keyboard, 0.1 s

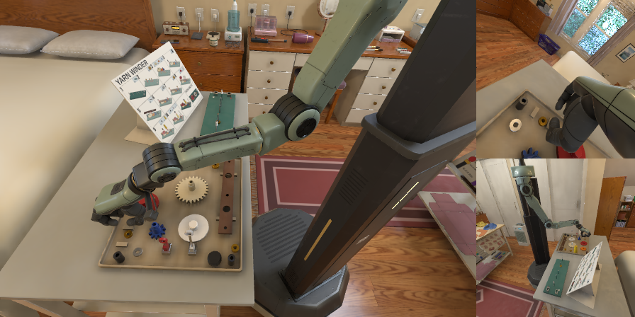R -284 578 315, -7 100 0, -100 -7 -6, 9, tips 22 36 129, 23 77 131, 8 52 89, -13 49 80. Base. Camera 630, 4 70 71, 100 -5 0

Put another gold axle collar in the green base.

> d1 f5 s2
